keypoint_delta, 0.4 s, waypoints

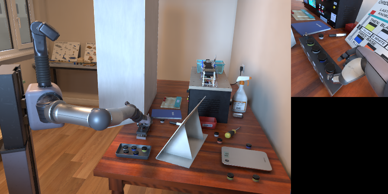R -7 601 1297, -15 82 55, 97 1 25, 26, tips 13 12 104, 13 66 105, 5 36 62, -8 34 55. Base. Camera 676, 0 32 95, 100 -1 0

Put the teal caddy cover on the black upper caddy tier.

R467459346552505512545505479t500500500i500500500m500500500r500500500 B500500500
